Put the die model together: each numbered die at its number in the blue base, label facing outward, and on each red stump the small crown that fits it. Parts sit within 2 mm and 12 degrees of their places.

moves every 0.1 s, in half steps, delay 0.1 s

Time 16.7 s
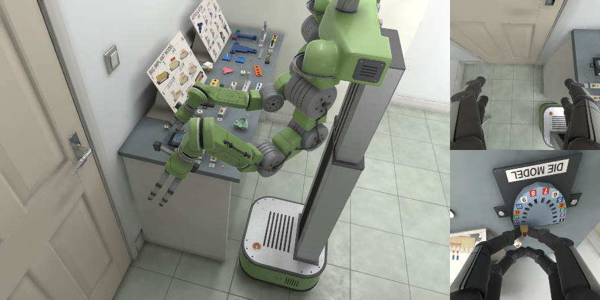C545 R451757542452587512464493407006t518488646i518511646m482505645r482494645e558713543 L464696412455589512526500597126t518574647i518426647m482426647r482574647e540692435

hold
R503500503t500506498i500490496m500492496r500509496
R504492501502498498500t500499500i500499500m500499500r500501500
R504486501504498499500i500501500m500501500r500499500
R502480500506498499500t500499500i500501500m500501500r500498500
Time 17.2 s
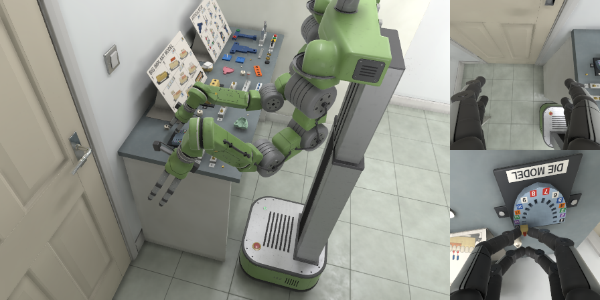C545 R451757542452587513464494407008t518488646i518511646m482506645r482494645e557713543 L464696412455589512526500597126t518574647i518426647m482426647r482574647e540692435

R504484501t500498500i500503500m500502500r500498500
Rt500497500m500506500r500494500
Rt500498500m500507500r500493500
Ri500502501m500506501r500494501
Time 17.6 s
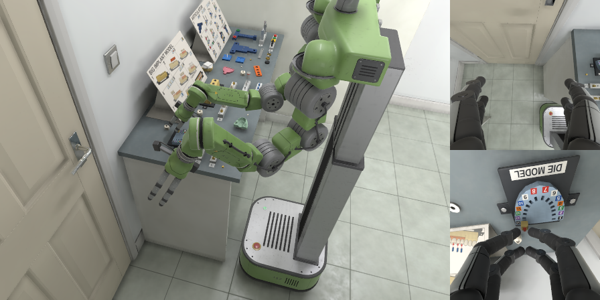C545 R452755542452587515465497406013t518485646i518514646m482510646r482490646e557713543 L464695412455589512526500597126t518574647i518426647m482426647r482574647e540692435

R500498502502500500500t500502501i500499501m500498501r500502501
R502494500504500499500t500504501i500496501m500497501r500503501
R502488498506498499500t500505500i500495500m500495500r500505500
R502488498t500506500i500494500m500495500r500505500
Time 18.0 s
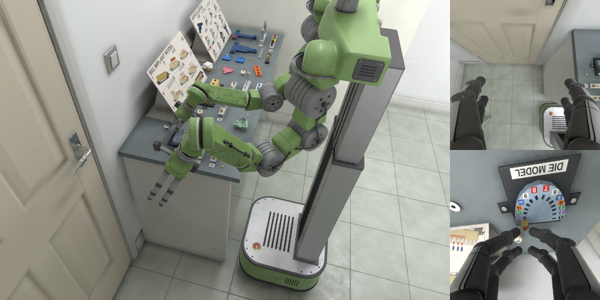C545 R451754542453587516465498406011t518486647i518514647m482511647r482488647e557712542 L464696412456589512526500597126t518574647i518426647m482426647r482574647e540692435

Rt500506500i500494500m500495500r500505500
Rt500505500i500494500m500495500r500505500
R502502502t500503498i500495498m500496498r500504498
R502508502t500511494i500484492m500484492r500516492
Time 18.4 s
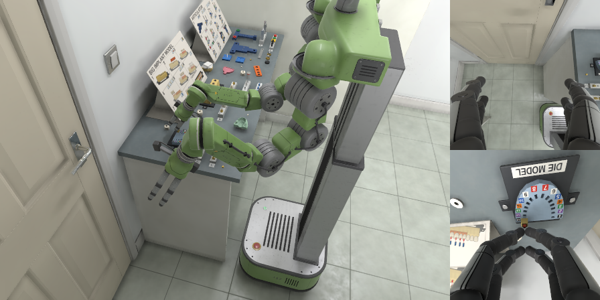C545 R451753541453586517466500406000t518493647i518507647m482507647r482493647e557712542 L464696412455589512526500597126t518574647i518426647m482426647r482574647e540692435

R502510500t500513493i500481490m500481490r500519490
R504512501t500506498i500492497m500491497r500509497
R504514501t500507498i500490496m500489496r500511496
R503516503t500508497i500488495m500486494r500514494
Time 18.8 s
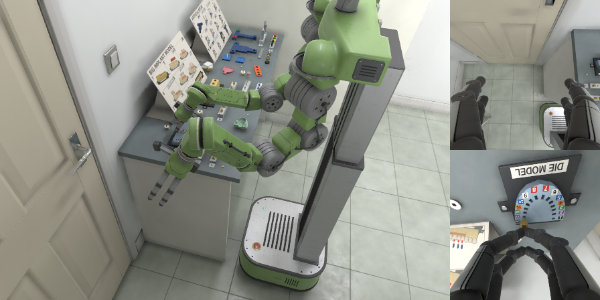C545 R451754541452586517466500406000t518495646i518504646m482505646r482494646e557712542 L464696412455589512526500597126t518574647i518426647m482426647r482574647e540692435

R503514503t500510496i500486494m500485493r500516493
R503516503t501507497i500491496m500489495r500511495
Rt501506498i500492497m500491496r500509496
hold
Ri500492497m500490496r500510496
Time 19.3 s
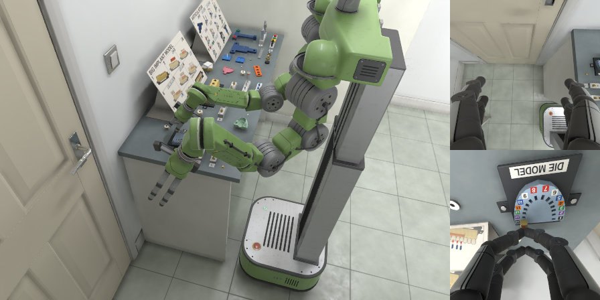C545 R451755541452586517466500406000t518495646i518504646m482505647r482494647e556712542 L464695412455589512526500597126t518574647i518426647m482426647r482574647e540692435

Ri500492497m500491496r500509496
hold
Rt500506497m500490495r500510495
R505510503t500502498i500497498m500495497r500505497
R505506503t500495499i500506500m500504499r500496499
R505502503t501489501i500512501m500511500r500490500
R506496501t501488501i500513501r500490500
R506484501500502500500i500512502
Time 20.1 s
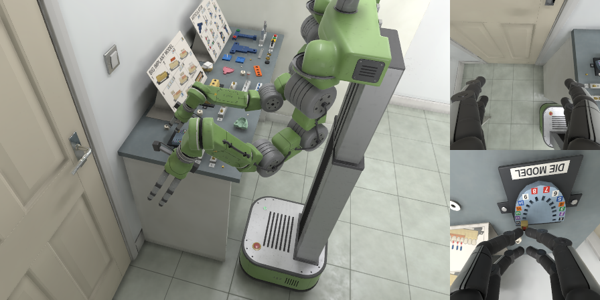C545 R451755541453587517466500406007t518488646i518511646m482511646r482489646e557712542 L464696412456589512526500597126t518574647i518426647m482426647r482574647e540692435

R508474500500506500500t500497500i500505501
R515476497500512500500i500501500
R523486497500518500500t500501500i500499500
R531492497500524500500
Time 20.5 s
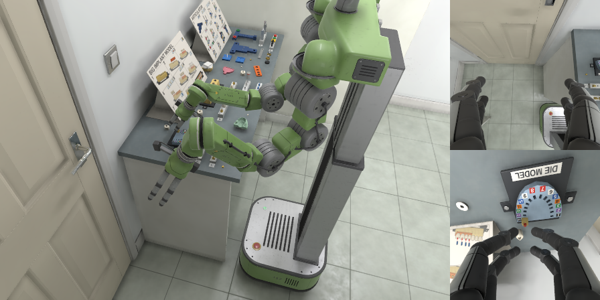C545 R453751541454587520460500408020t519482647i518518647m482516647r482483646e557712542 L464695412455589512526500597126t518574647i518426647m482426647r482574647e540692435

R536496494500528500500
R541498492500532500500
R545500491500536500500
R549500492500538500500
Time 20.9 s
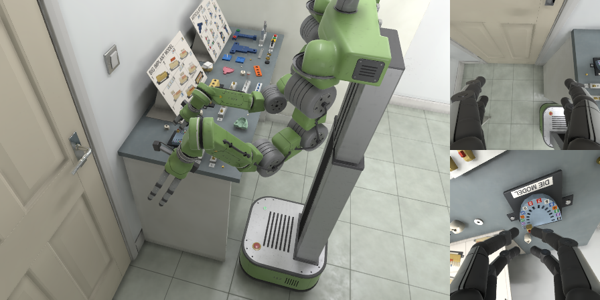C545 R462751540460587530440500420018t519483647i518517647m482517647r482483646e561713539 L464696412456589512526500597126t518574647i518426647m482426647r482574647e540692435

R549498490500540500500
R549500490500540500500
R547500492500538498500
R547500492500538498500
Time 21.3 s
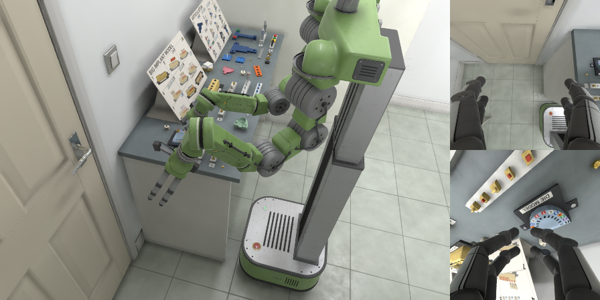C545 R471751538468586539422499437018t519483647i518517647m482517647r482483646e563713538 L464696412456589512526500597126t518574647i518426647m482426647r482574647e540692435

R547498490500538500500
R549500490500538500500
R549500490500538498500
R549500490500538498500
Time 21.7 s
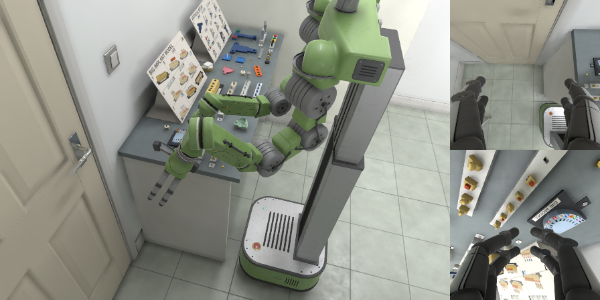C545 R481751536480586546408499460018t519483647i518517647m482517647r482483646e564713536 L464696412456589512526500597126t518574647i518426647m482426647r482574647e540692435

R547498490500540500500
R547500490500540500500
R547500492500538498500
R549500490498538498500
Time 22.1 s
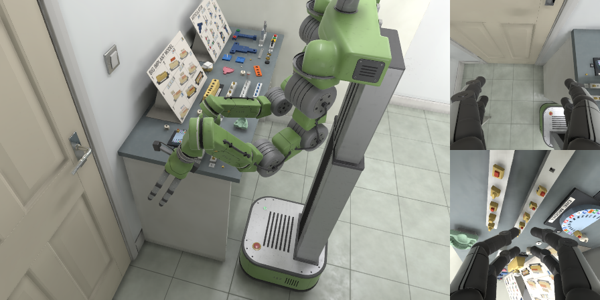C545 R491751534493586550401499487018t519483647i518517647m482517647r482483646e564711534 L464696412456589512526500597126t518574647i518426647m482426647r482574647e540692435

R547498490500538500500
R545500491500534500500
R541502492500532500500
R536510494500528500500
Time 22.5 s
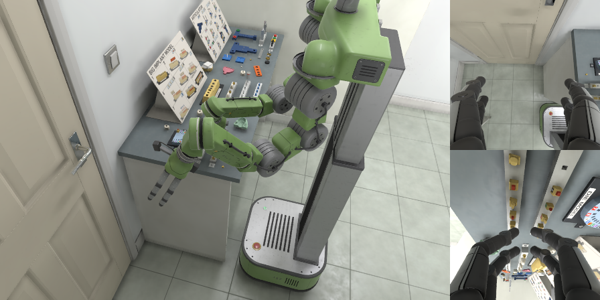C545 R500751532506587550401500512018t519483647i518517647m482517647r482483646e565707534 L464696412456589512526500597126t518574647i518426647m482426647r482574647e540692435

R528520494500522500500
R517532498498512498500e500504500
R508536500e500510500
R504530501500502500500e500510500
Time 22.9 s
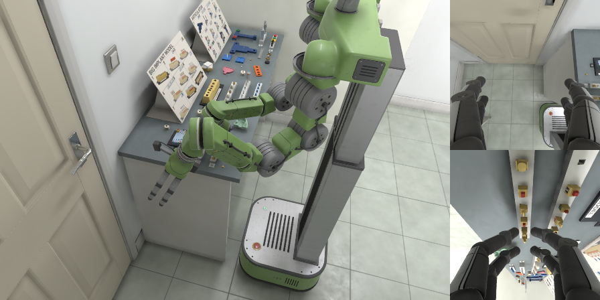C545 R505756531513587548403500525018t519483647i518517647m482517647r482483646e566704534 L464696412455589512526500597126t518574647i518426647m482426647r482574647e540692435

R502522500
R502512502
hold
hold
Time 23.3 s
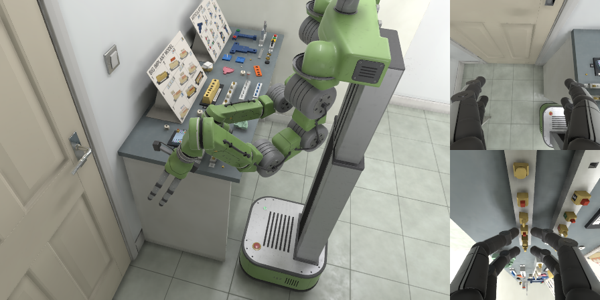C545 R505760531513586549403500526018t519483647i518517647m482517647r482483646e566706534 L464695412455589512526500597126t518574647i518426647m482426647r482574647e540692435

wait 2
Rt500505500i500495500m500495500r500505500
hold
Rt500505500i500495500m500494500r500505500
Rt500505500i500494500m500494500r500505500
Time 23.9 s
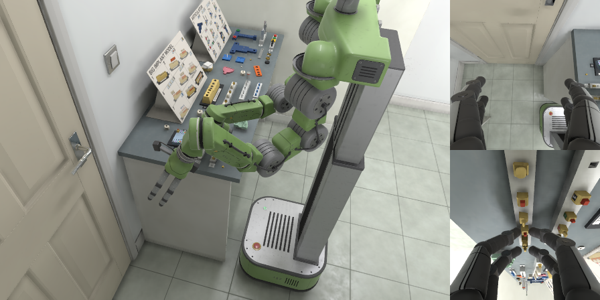C545 R505760531513586548403500526010t519487647i518514647m482512647r482488647e566706534 L464696412455589512526500597126t518574647i518426647m482426647r482574647e540692435

Rt499500500i500499500m500494500r500505500
Rm500494500r500505500
Rt500499499m500495500r500505500
Rt500505498i500494497m500496498r500503498
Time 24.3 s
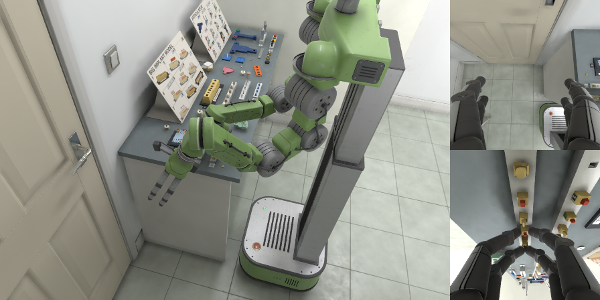C545 R505760531513586548403500526011t518487647i518514647m482506647r482492647e566706534 L464696412456589512526500597126t518574647i518426647m482426647r482574647e540692435

Rt500510497i500486495m500490495r500510495
Rt500515494i500479491m500483490r500517491
R502494500t500514494i500477490m500482490r500518491
R502486500m500482490r500518491
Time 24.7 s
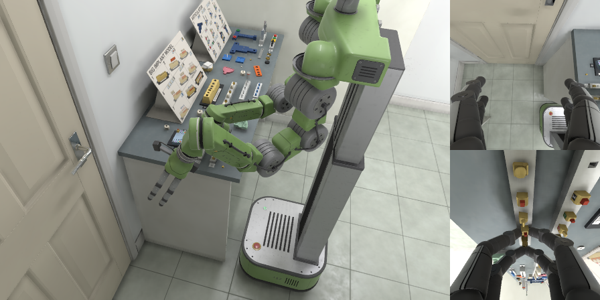C545 R505760531513586548403500526007t518489647i518512647m482505646r482494646e566706534 L464696412455589512526500597126t518574647i518426647m482426647r482574647e540692435

R502476500
R502464500
R497458503500494500500
R489458506500486500500e498472500
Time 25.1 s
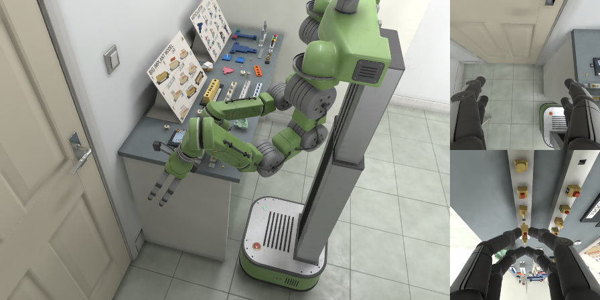C545 R505754531513587548403500526007t518489647i518512647m482505646r482494646e566704534 L464696412456589512526500597126t518574647i518426647m482426647r482574647e540692435

R477468509500478500500e496482499
R467482511500472500500e494496501
R462494514500468500500
R460498516500464500500
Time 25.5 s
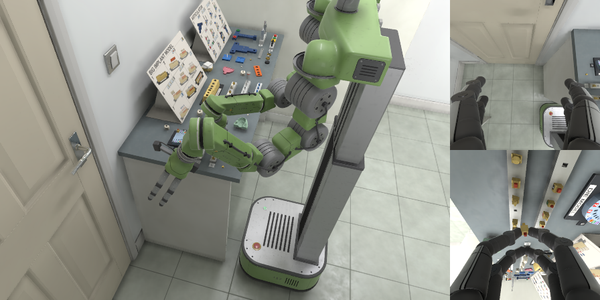C545 R499749532505587550400500509007t518489647i518512647m482505646r482494646e566700534 L464696412455589512526500597126t518574647i518426647m482426647r482574647e540692435

R458498515500462500500
R458500515500462502500
R458498513500462502500
R458500513500462502500
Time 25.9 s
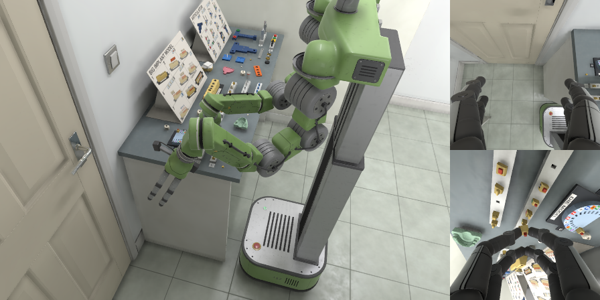C545 R489749535492587549401500483007t518489647i518512647m482505646r482494646e565703535 L464696412456589512526500597126t518574647i518426647m482426647r482574647e540692435

R458498513500462502500
R458498513500460502500
R458498515500460500500
R458498515500462500500
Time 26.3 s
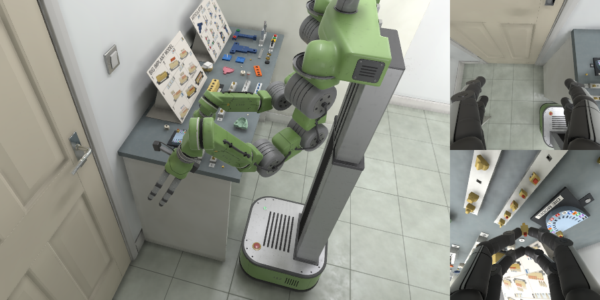C545 R480749538478587545410500456007t518489647i518512647m482505646r482494646e565705537 L464696412456589512526500597126t518574647i518426647m482426647r482574647e540692435

R458498513500462502500
R458498513500462502500
R460500514500462502500
R460498514500462500500
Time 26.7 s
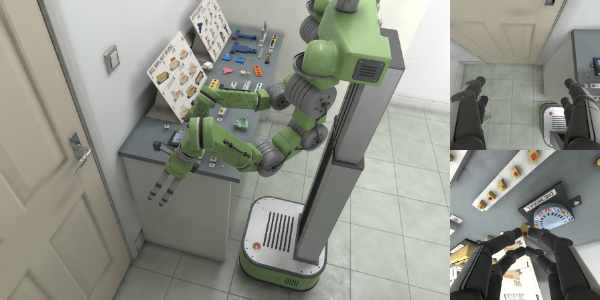C545 R470749540467587538425500434007t518489647i518512647m482505646r482494646e564706538 L464696412455589512526500597126t518574647i518426647m482426647r482574647e540692435

R463498512500464500500
R465498511500468502500
R469500510500472502500
R474498509500474502500
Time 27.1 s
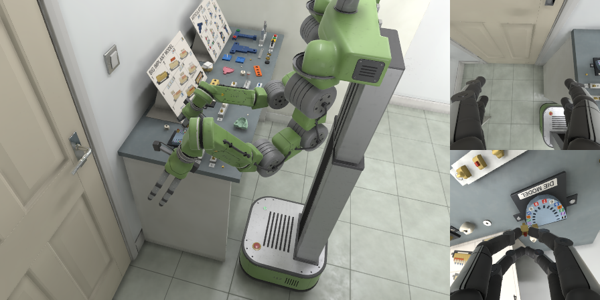C545 R462749542459587529443500418007t518489647i518512647m482505646r482494646e562707540 L464696412455589512526500597126t518574647i518426647m482426647r482574647e540692435

R480500508500478500500
R484504507500482500500
R489508506500488500500
R493510505500492502500
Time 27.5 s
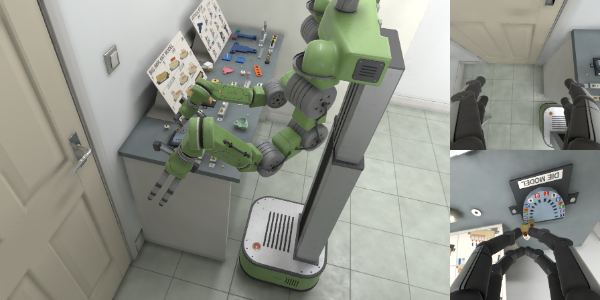C545 R457750543455587522456500410007t518489647i518512647m482505646r482494646e561707542 L464696412455589512526500597126t518574647i518426647m482426647r482574647e540692435

R498508502
hold
hold
R502500502
R502500502
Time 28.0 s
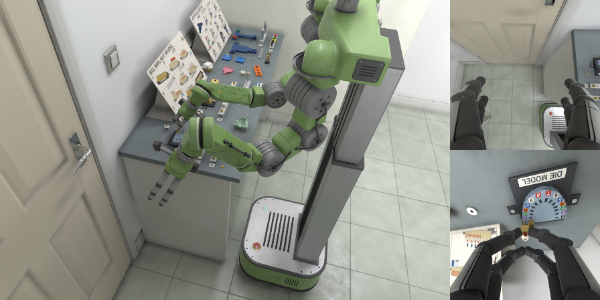C545 R456751543454586521458500409007t518489647i518512647m482505646r482494646e561707542 L464696412455589512526500597126t518574647i518426647m482426647r482574647e540692435

hold
hold
R502502500489502504500
R500508500478502507500
R498512498482502508500
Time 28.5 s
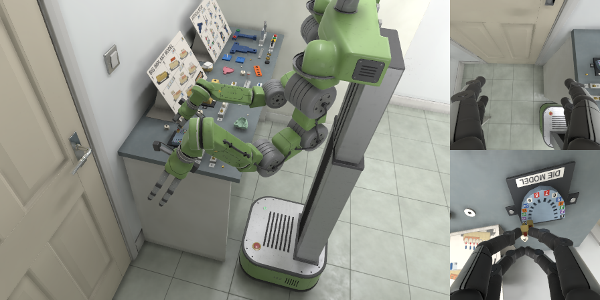C545 R456752543453587518457495410007t518489647i518512647m482505646r482494646e561707543 L464696412456589512526500597126t518574647i518426647m482426647r482574647e540692435

R497514493
R495512493
R495510495
R497506497
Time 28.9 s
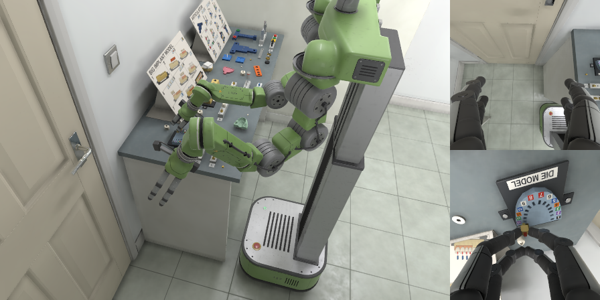C545 R455755542451586513457489411007t518489647i518512647m482505646r482494646e562709544 L464696412455589512526500597126t518574647i518426647m482426647r482574647e540692435

R500504500
R502506500
R503510503
R502514500
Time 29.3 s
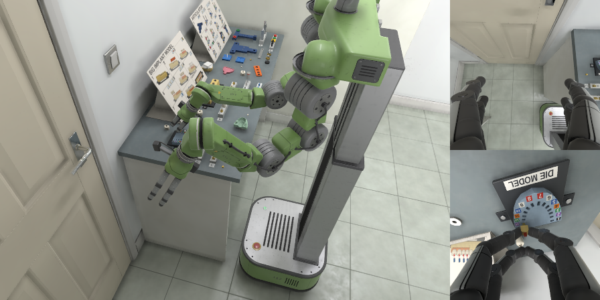C545 R454756541451586513457489410007t518489647i518512647m482505646r482494646e561709543 L464696412455589512526500597126t518574647i518426647m482426647r482574647e540692435

R502516500
R502514500
hold
R503508503
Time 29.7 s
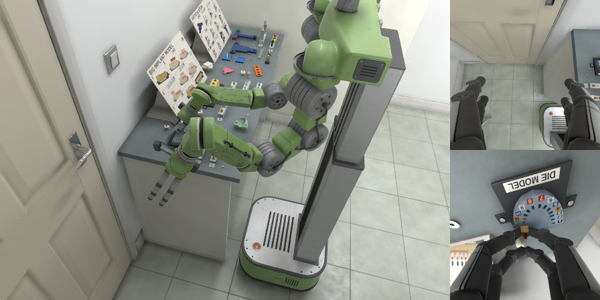C545 R454758541451586513457489410007t518489647i518512647m482505646r482494646e561709543 L464695412455589512526500597126t518574647i518426647m482426647r482574647e540692435

hold
hold
R504500501500500498500t501511495i499484493m500486493r500513493
R504494501502500498500t500504499i500494498m500495498r500505498
R502486500507498497500t500499500i500501500m500501500r500499500
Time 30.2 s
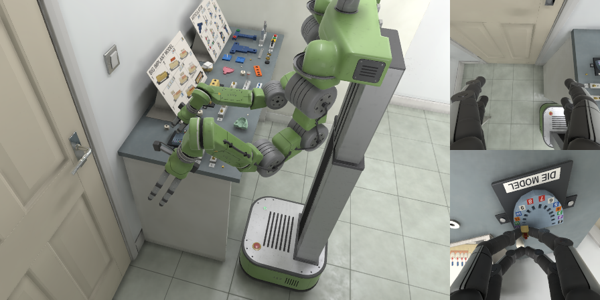C545 R454758541451586513457489410007t518489646i518512647m482505646r482494646e561709543 L464696412455589512526500597126t518574647i518426647m482426647r482574647e540692435

R500480498511498496500i500501500m500501500r500499500
R500482498t500498500i500501500m500502500r500498500
R502492498504500499500t500496500i500504500m500505500r500495500
Ri500503500m500508500r500493500
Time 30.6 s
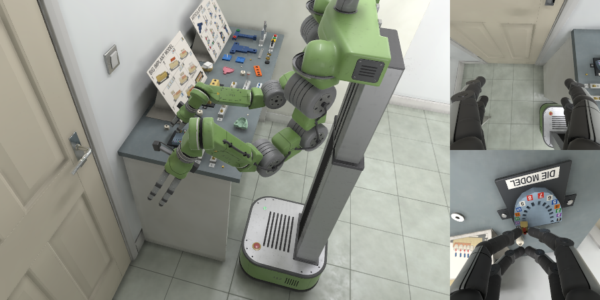C545 R454755541453587517458495410009t518488647i518513647m482507646r482492646e560708542 L464696412456589512526500597126t518574647i518426647m482426647r482574647e540692435

Rm500508500
Rt500504500i500495500m500497501r500502501
R502494500505500497500t500505500i500494500m500496501r500504501
R502488498507498495500t500505500i500494499m500495500
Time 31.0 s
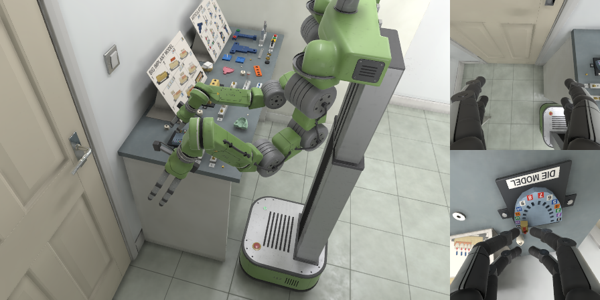C545 R454755541453586518458496410014t518485647i518515647m482513647r482486646e559708542 L464696412455589512526500597126t518574647i518426647m482426647r482574647e540692435

R502488498507498497500t500505500i500493499m500493499r500506500
Rt500505500i500494500r500506500
Rt500505500i500495500
R502502500t500504498i500495498m500495498r500506497
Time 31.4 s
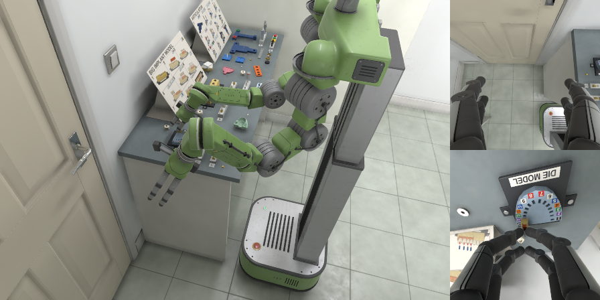C545 R454753541454587521458500409000t518493647i518507647m482506647r482492648e558707541 L464696412455589512526500597126t518574647i518426647m482426647r482574647e540692435

R502506500t500512495i500484492m500483492r500518491
R502510500t500506497i500491496m500490496r500510495
R504512501t500506498i500491496m500490496r500510496
R504516501m500490496
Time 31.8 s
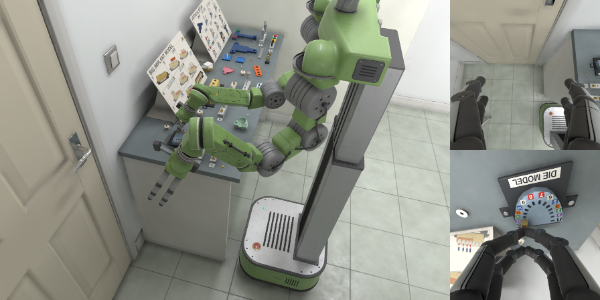C545 R454754541454587521458500409000t518494646i518506646m482505647r482494647e558707541 L464696412455589512526500597126t518574647i518426647m482426647r482574647e540692435

R503516503
R503514503
R503516503
hold
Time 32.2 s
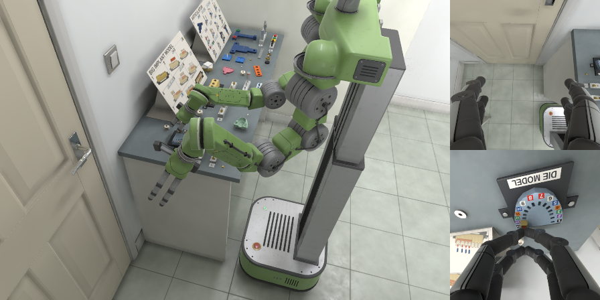C545 R454755540454586521458500409000t518495646i518505646m482505647r482494647e558707541 L464695412455589512526500597126t518574647i518426647m482426647r482574647e540692435

hold
R503510503t501504498i500494498m500492496r500509496
R503504503t501498499i500501499m500500498r500501498
R503500503t501491500i500510501m500509499r500493499
R503496503t501489501i500512501m500511500r500490500
R506486501500502500500t501489501i500513502
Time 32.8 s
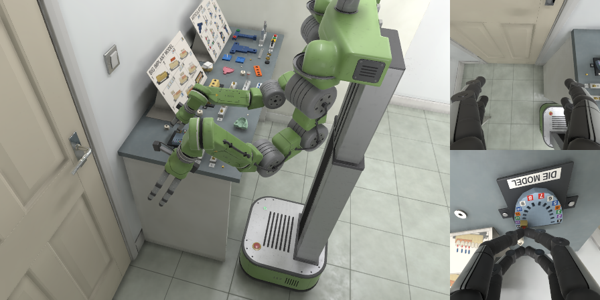C545 R454755540455587521458500409000t518492646i518506645m482507646r482492646e558707541 L464696412456589512526500597126t518574647i518426647m482426647r482574647e540692435

R508476500500506502500t500495501i500507501
R513476497500512502500t500499500i500502500r500497500
R517484496500518500500
R520492494500526500500
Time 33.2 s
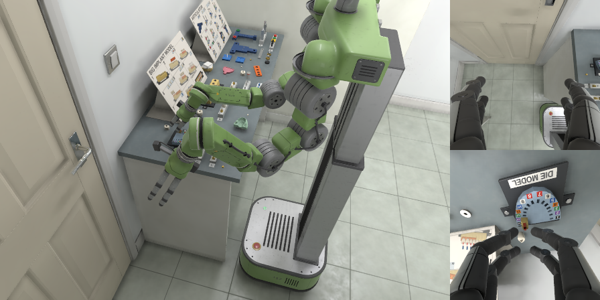C545 R455752540455586522455500411019t519482647i518518647m482516647r482484647e559707541 L464695412455589512526500597126t518574647i518426647m482426647r482574647e540692435

R524496493500532500500
R529498490500536500500
R531498488500538500500
R533500489500538500500
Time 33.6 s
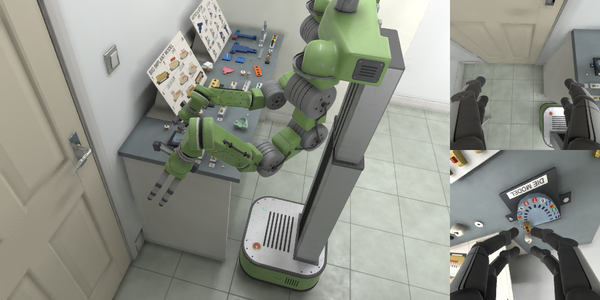C545 R460751539461587531437500422018t519483647i518517647m482517647r482483647e559706539 L464696412456589512526500597126t518574647i518426647m482426647r482574647e540692435

R533500489500538498500
R533500489500540498500
R531498488500540500500
R533500489500540500500
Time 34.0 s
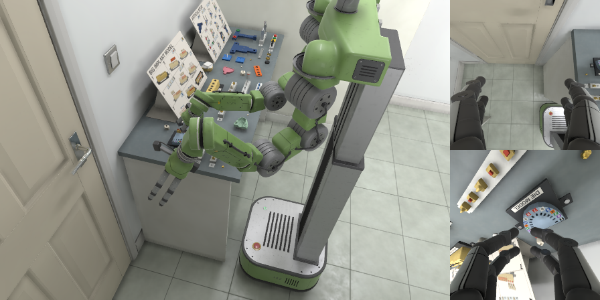C545 R467751536473587542416500446018t519483647i518517647m482517647r482483647e557705535 L464695412455589512526500597126t518574647i518426647m482426647r482574647e540692435

R534498487500540500500
R534498487500540500500
R534498487500538500500
R533500489500538500500
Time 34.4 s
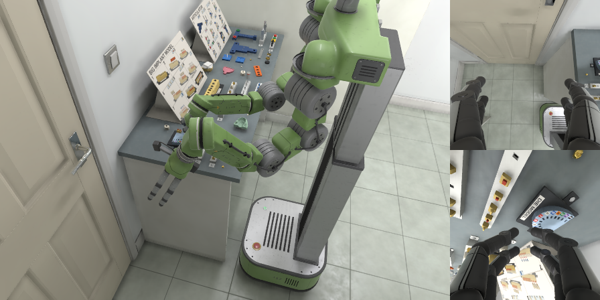C545 R473751534484586547405500468018t519483647i518517647m482517647r482483647e555703533 L464696412455589512526500597126t518574647i518426647m482426647r482574647e540692435

R533500489500540500500
R534498487498540498500
R532498486498538498500e484476490 Le498502500
R529500488500536500500
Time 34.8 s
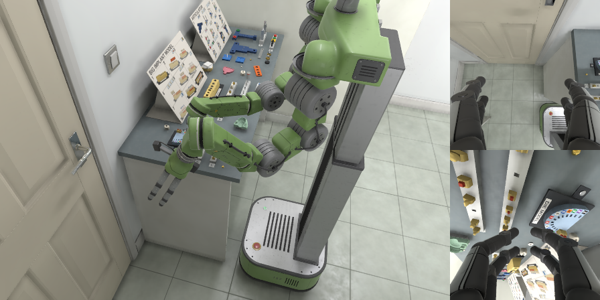C545 R480751531497587550400500495018t519483647i518517647m482517647r482483647e553701530 L464696412455589512526500597126t518574647i518426647m482426647r482574647e540692435

R529502490500534500500
R526510491500530500500
R522518495500524500500
R513530497500514500500
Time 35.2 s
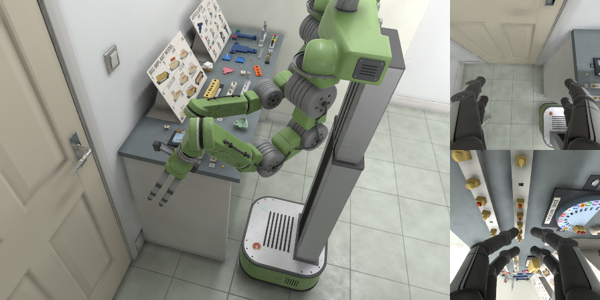C545 R486751529509587549402500519018t519483647i518517647m482517647r482483647e551698529 L464696412455589512526500597126t518574647i518426647m482426647r482574647e540692435

R506534499
R502530500
R502522500
R502510500
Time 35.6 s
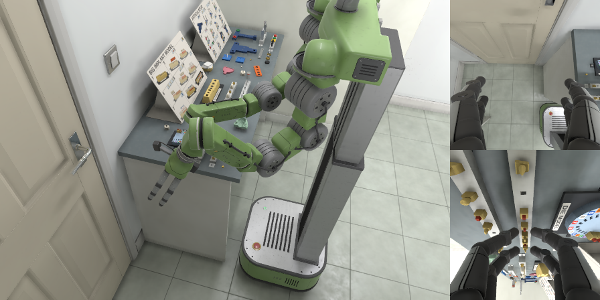C545 R487758528513586549403500525018t519483647i518517647m482517647r482483647e550701529 L464696412456589512526500597126t518574647i518426647m482426647r482574647e540692435

R503504503
hold
hold
R502500500
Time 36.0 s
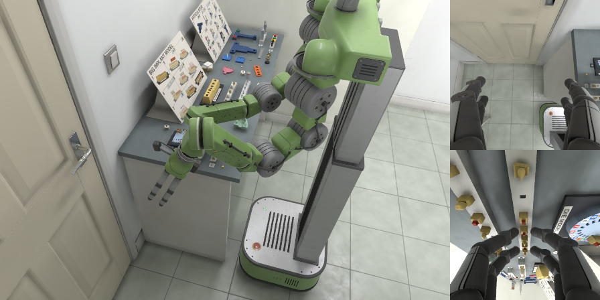C545 R487760528512587549403500525018t519483647i518517647m482517647r482483647e550702529 L464696412455589512526500597126t518574647i518426647m482426647r482574647e540692435

hold
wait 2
Rt500506500i500495500m500495500r500505500
hold
Rt500506500i500495500m500495500r500505500
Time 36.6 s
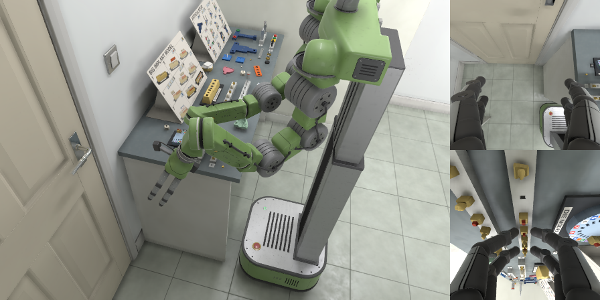C545 R487760528512587548403500525017t519484647i518517647m482516647r482483647e550702529 L464696412456589512526500597126t518574647i518426647m482426647r482574647e540692435

Ri500495500m500494500r500505500
Rt500501500i500500499m500494500r500505500
Rt500500499i500500499m500494500r500505500
Rm500495500r500506500
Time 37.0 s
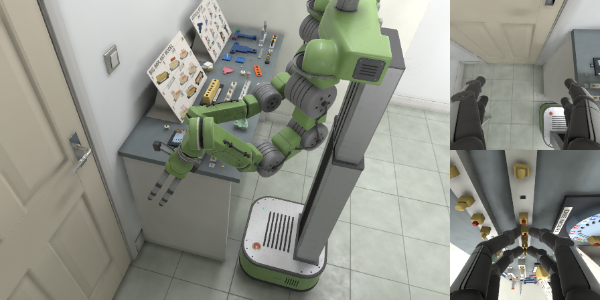C545 R487760528512587548403500525010t519488648i518513647m482509647r482490647e550702529 L464696412455589512526500597126t518574647i518426647m482426647r482574647e540692435

Rt500505498i500495498m500496498r500503498
Rt500510497i500487496m500490495r500510495
Rt500515494i500481492m500483490r500516491
R502494502t500516493i500480491m500482490r500518490
